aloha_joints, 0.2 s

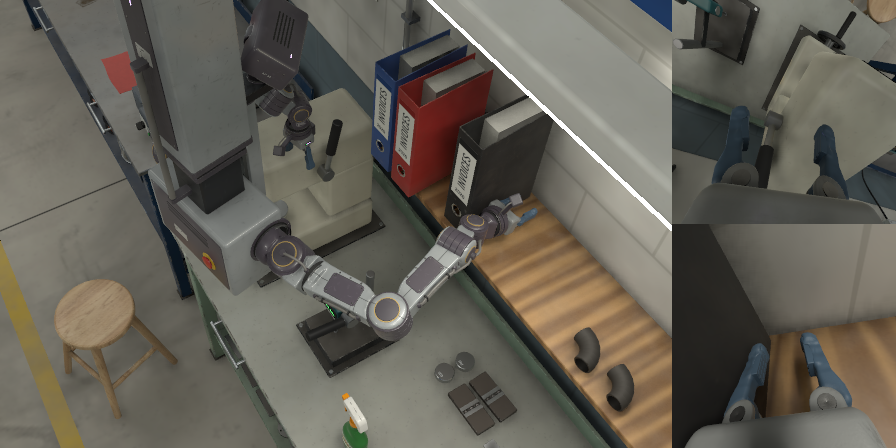R joints 114 84 82 93 32 12 97, 526 -478 616, 96 -8 -26, -8 -100 -1, 36. L joints 157 7 48 117 31 -47 20, 305 63 515, 0 0 -100, 0 100 0, 72. Torso joints 813. Base. Camera -529 -996 2021, 40 44 -80, 74 -67 0
[2.748, 0.114, 0.835, 2.050, 0.548, -0.821, 0.357, 1.00, 1.997, 1.467, 1.432, 1.631, 0.565, 0.209, 1.702, 0.51, 0.813, 0.000, 0.000, 0.000]

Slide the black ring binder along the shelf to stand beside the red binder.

[2.749, 0.115, 0.834, 2.051, 0.548, -0.821, 0.356, 1.00, 1.996, 1.415, 1.424, 1.716, 0.579, 0.324, 1.781, 0.51, 0.813, 0.000, 0.000, 0.000]
